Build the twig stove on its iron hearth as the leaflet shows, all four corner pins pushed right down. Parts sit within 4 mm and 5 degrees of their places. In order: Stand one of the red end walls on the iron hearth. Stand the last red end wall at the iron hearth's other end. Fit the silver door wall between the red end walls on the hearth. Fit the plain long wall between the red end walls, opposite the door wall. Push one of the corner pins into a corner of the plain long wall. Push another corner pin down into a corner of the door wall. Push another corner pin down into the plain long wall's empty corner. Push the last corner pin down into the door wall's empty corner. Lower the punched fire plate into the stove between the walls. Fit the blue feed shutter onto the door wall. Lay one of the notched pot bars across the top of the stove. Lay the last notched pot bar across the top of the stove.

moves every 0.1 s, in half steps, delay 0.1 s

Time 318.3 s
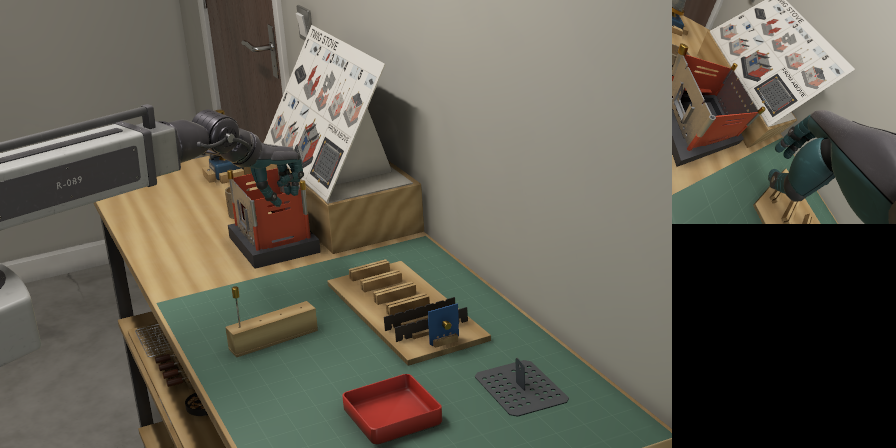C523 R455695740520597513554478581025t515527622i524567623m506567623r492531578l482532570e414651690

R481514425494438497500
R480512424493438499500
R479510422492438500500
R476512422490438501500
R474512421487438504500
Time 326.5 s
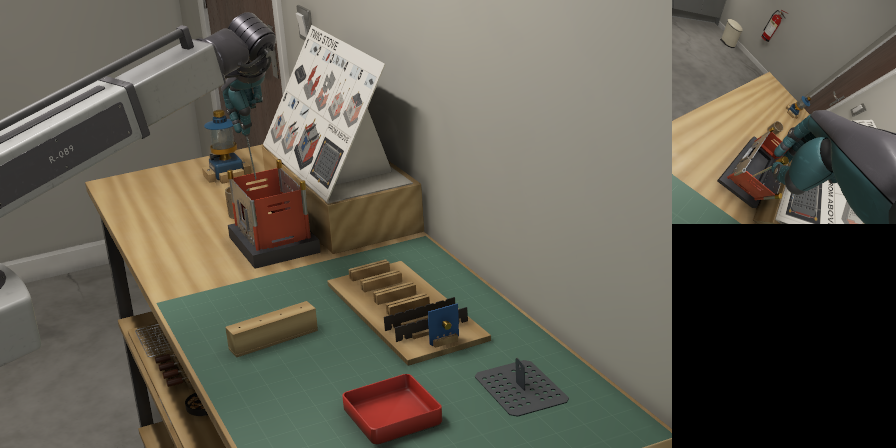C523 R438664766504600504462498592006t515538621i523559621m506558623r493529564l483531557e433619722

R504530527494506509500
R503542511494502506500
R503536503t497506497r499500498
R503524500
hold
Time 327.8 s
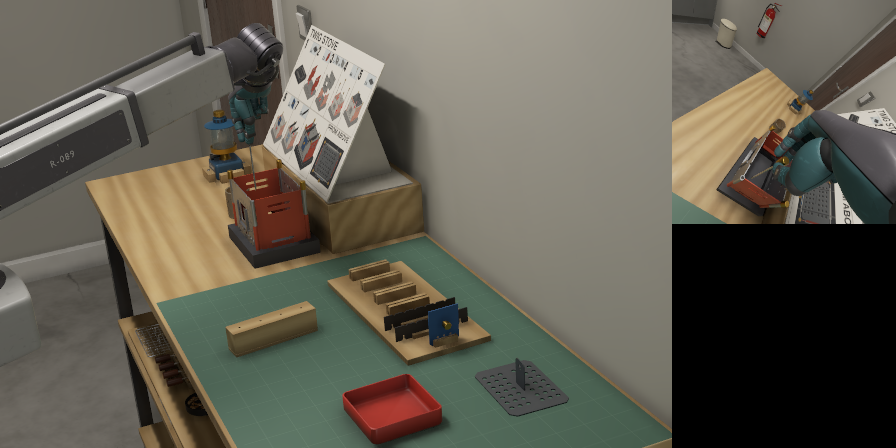C523 R439672769501600500464500593006t514537621i523559621m506558623r492529564l483531556e435626727

hold
hold
R497502497
R490504496
R484506493
R482506493
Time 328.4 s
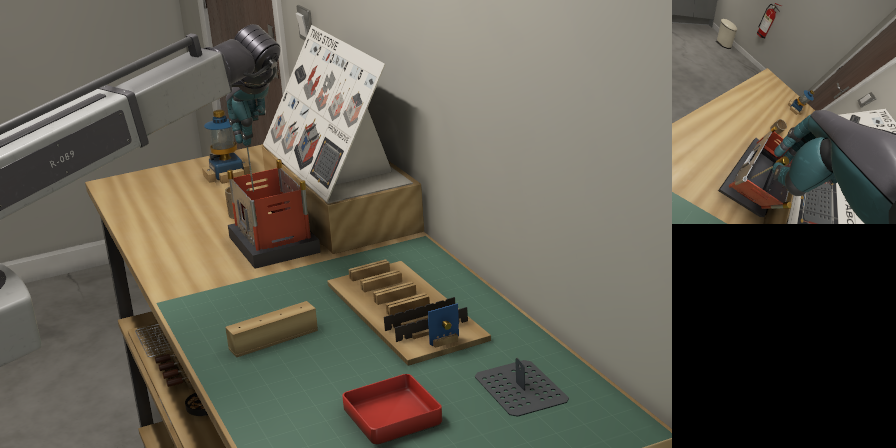C523 R436673768501600500464500593006t514537621i523559621m506558623r492529564l483531556e433627726

R484506493
R489506494
hold
R500500500
hold
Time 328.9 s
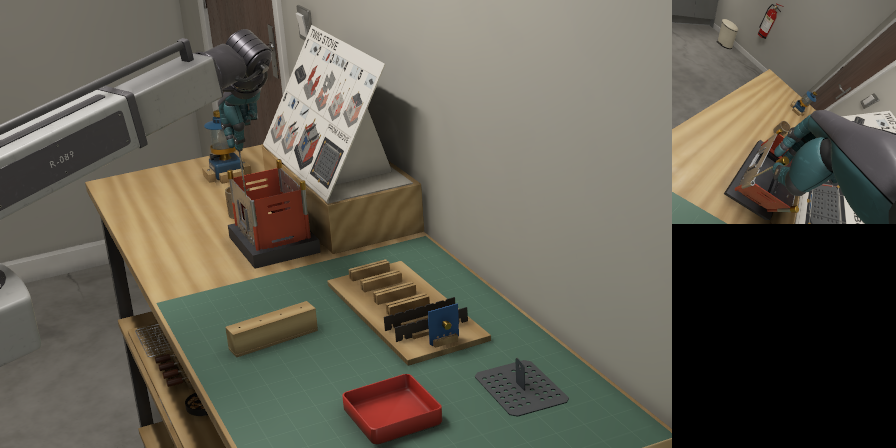C523 R433674767501600500464500593006t514537621i523559621m506558623r492529564l483531556e430628725

hold
R507502501
R513506501
R516506501
R514506503
hold
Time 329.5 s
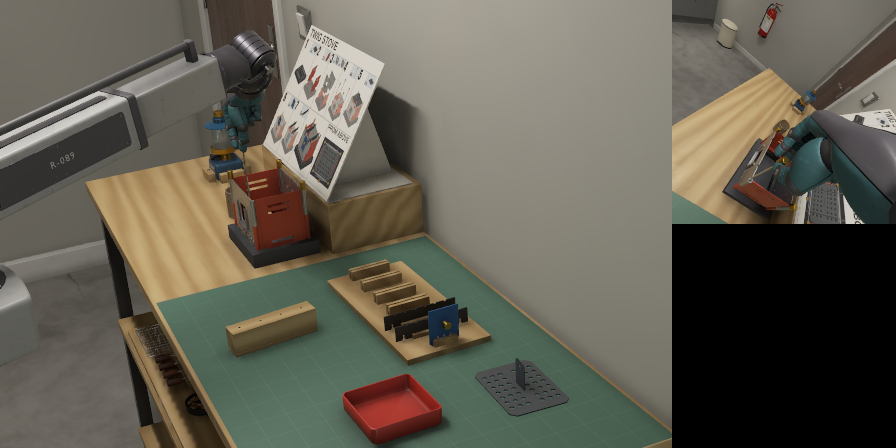C523 R436676768500600500464500593006t514537621i523559621m506558623r492529564l483531556e432629725

hold
hold
R504500499
R504502499
R504506499
R503510500
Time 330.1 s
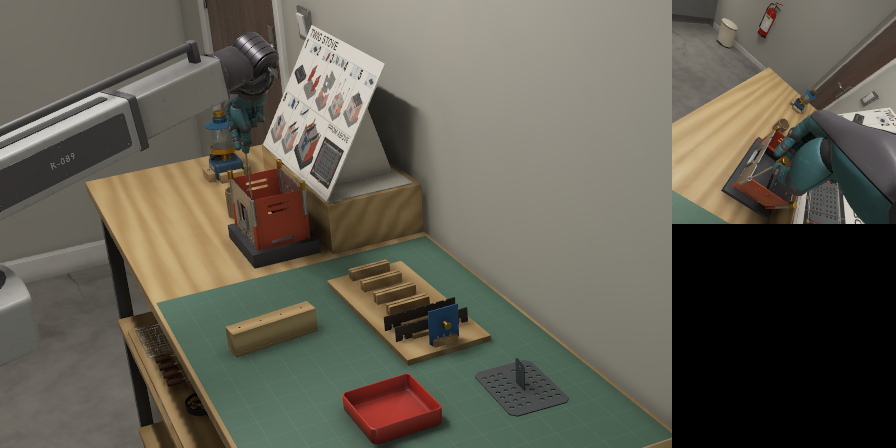C523 R436676768500600500464500593006t514537621i523559621m506558623r492529564l483531556e433629725

R501512499
R501512499
R501508499
hold
hold
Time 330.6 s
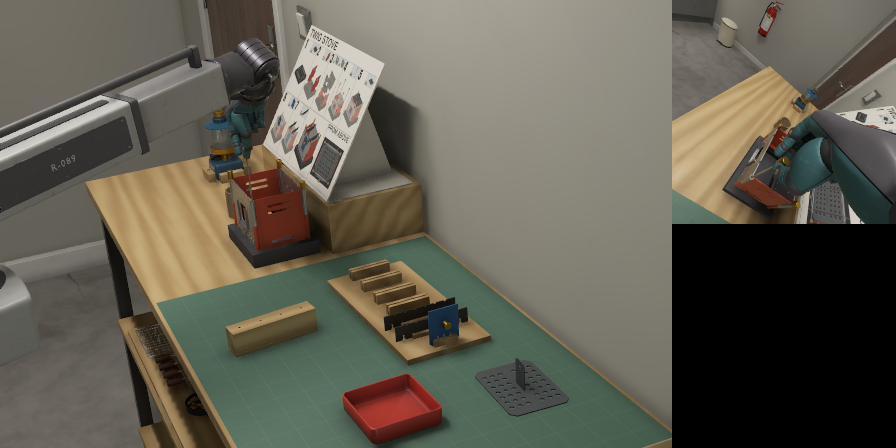C523 R436679768500600500464500593006t514537621i523559621m506558623r492529564l483531556e433631725

R501508499
R501520496
R501536493
R501548493
R501562496
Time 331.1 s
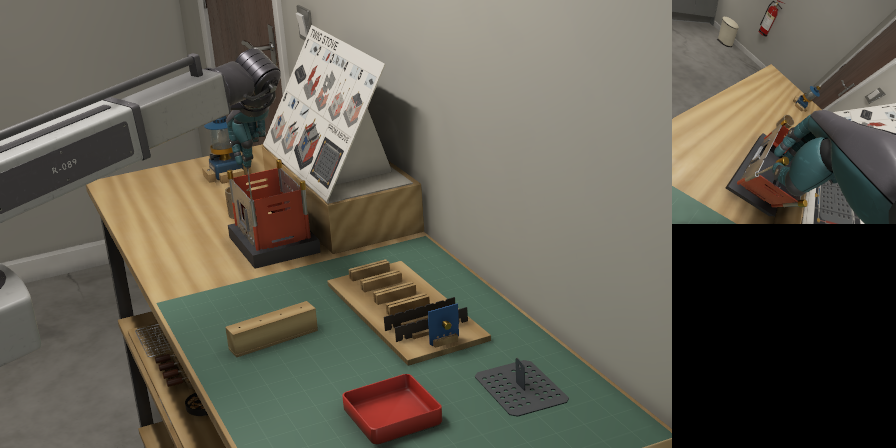C523 R436685767500600500464500593006t514537621i523559621m506558623r492529564l483531556e432635725

R501568499
R500560500
R500546500
R501534499
R501522499m500492497l500500501
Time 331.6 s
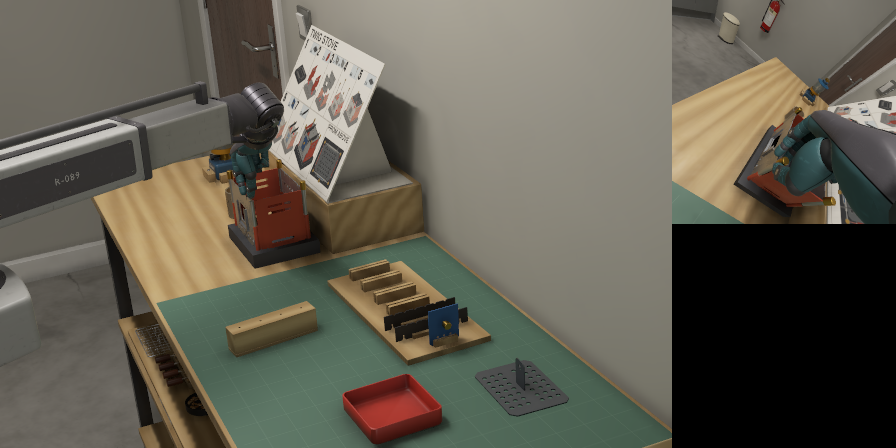C523 R436700767500600500464500593006t514537621i523559621m506558623r492529564l483531556e432649724

R503510500
hold
hold
R501502499t500506498m500496498r500500499
Rt500502499m500499499
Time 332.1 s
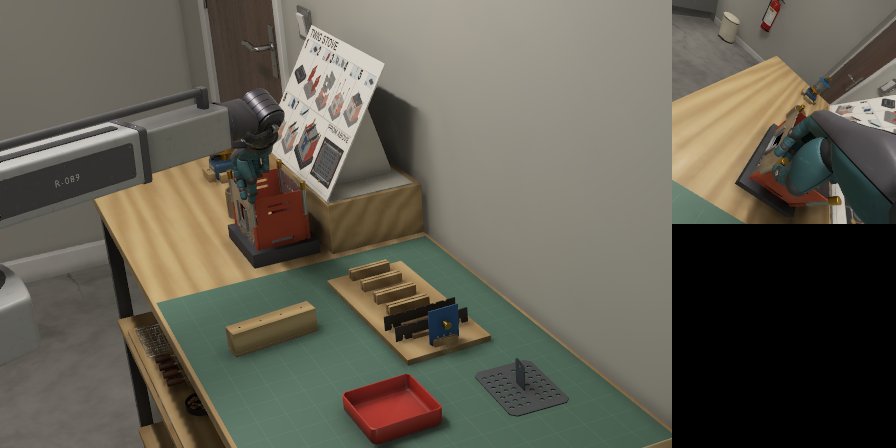C523 R436702767500600500464500593007t514536621i523559621m507557622r492529564l483531556e432651724

R503500500t500499500m500501500r500500499l500500499
Ri500501500r499500500l500500499
Rt499499500i500502500m500501500r499500500l500500501
Ri500502500m500501500r500500501l500500501
Rt500497500i500504500m500503500r501500500
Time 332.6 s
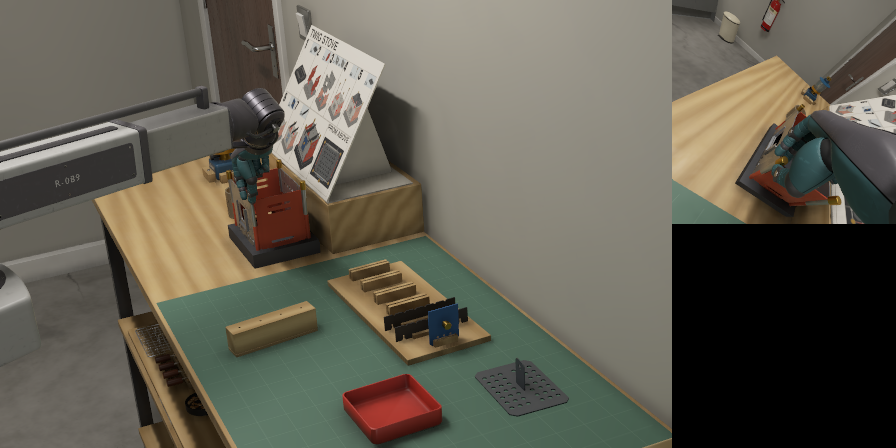C523 R436702767500600500464500593010t514535621i523561621m507559623r491529564l482531556e432651724

R501496499t500496500m500504500
R501486499i500502500r500500499
R503474500t500496500i500503501m500505500r499501504l500501504
R506456494i501503501r499501506l500500508
R511444486499504501500t501498500i501503501l500500510
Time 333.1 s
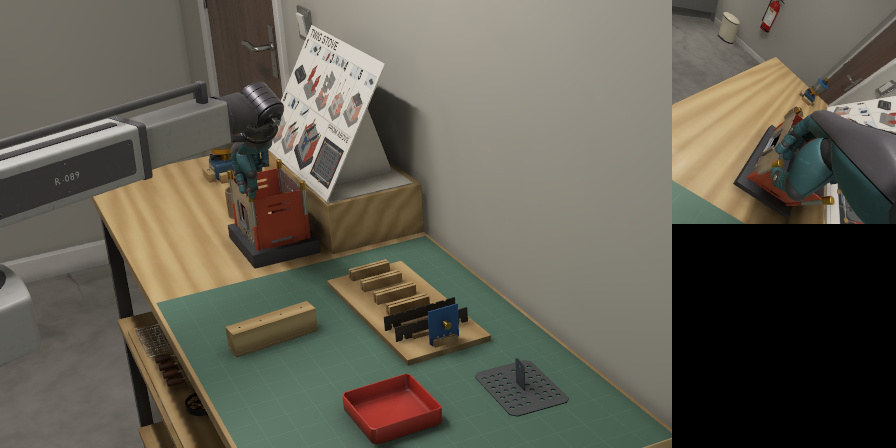C523 R437698766501600500464500593020t514530621i523565622m507565622r492529567l482532559e432648724

R527458470500510500500t501499501r500500506l500500506
R542484452500516500500t501499501i500500501r500500505l500501504
R559504429501524501500r500501504
R570516415501530501500r500501503l501501502
R577518408500532500500r500501503l501501504
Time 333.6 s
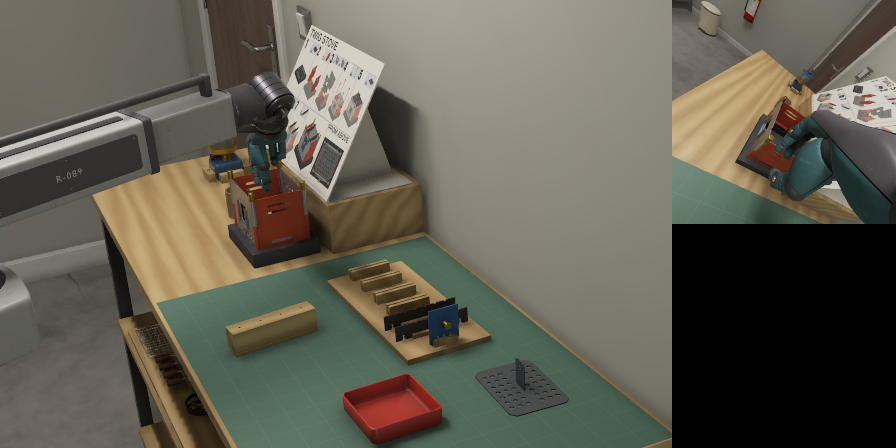C523 R447692753500600500479499598024t515528622i524567623m507567622r492530575l482532567e437642713

R577518408497530500500r500501502
R577520408497530500500l500500502
R577522408499532499500l500500501
R577520408499532499500
R577520408499532499500
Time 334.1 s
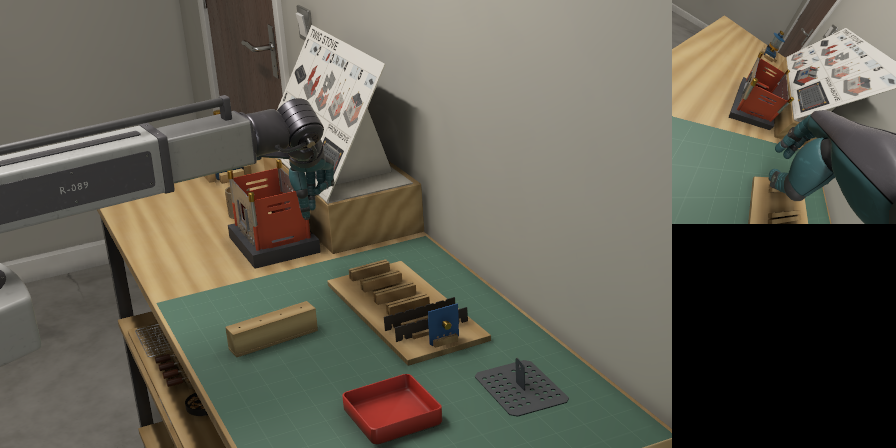C523 R468697728499600500509500600023t515528622i524567623m507567622r492531578l482532570e447646690

R579520409499532499500
R577520408499532499500
R577520408499530499500
R577520408499530499500
R579520409499532499500
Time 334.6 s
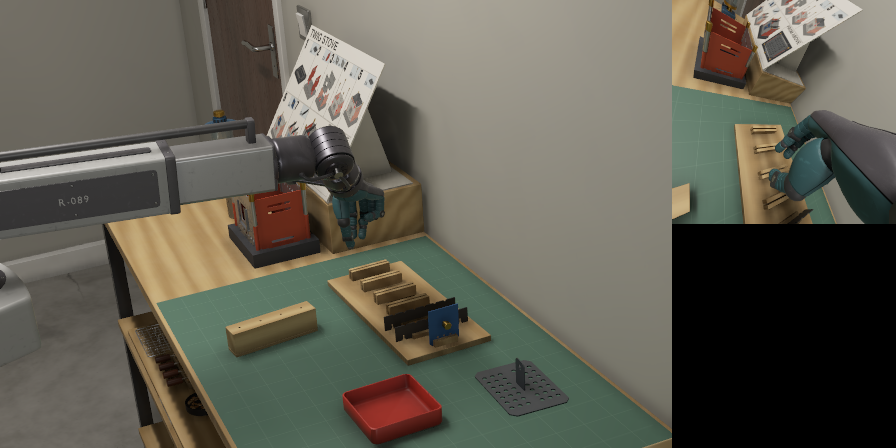C523 R490702702500600500537500593023t515528622i524567623m507567622r492531578l482532570e458651669

R579520409499532499500
R576520409499532499500
R576520409499532499500
R577520411499532499500
R579520409499532499500
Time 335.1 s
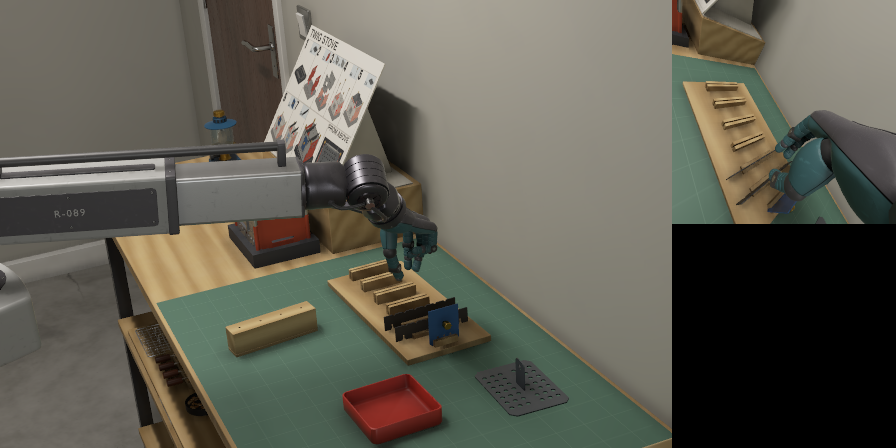C523 R513708674500600501566500575023t515528622i524567623m507567622r492531578l482532570e473656647

R577520411499530499500
R577520411499532499500
R579520409497532500500
R577520411497532500500
R576520412499532499500
